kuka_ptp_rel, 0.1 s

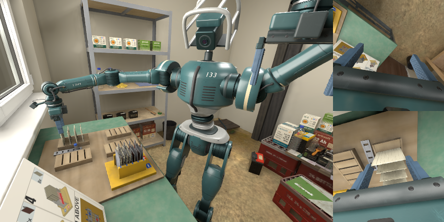R joints 84 57 -90 46 -88 86 12, 515 -554 964, -4 1 -100, -39 -92 0, 77. L joints -12 134 37 96 136 -101 30, 372 309 1306, 0 0 -100, 0 100 0, 110. Torso joints 452. Base. Camera 755 288 1350, -76 -54 -36, -59 80 5

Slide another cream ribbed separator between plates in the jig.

R: PTP_REL {A1 2.68, A2 0.22, A3 0.31, A4 0.32, A5 -0.72, A6 2.87, A7 0.15}
R: GRIP(67.2)
L: PTP_REL {A1 -0.05, A2 0.03, A3 0.01, A4 -0.04, A5 0.00, A6 0.02, A7 -0.01}
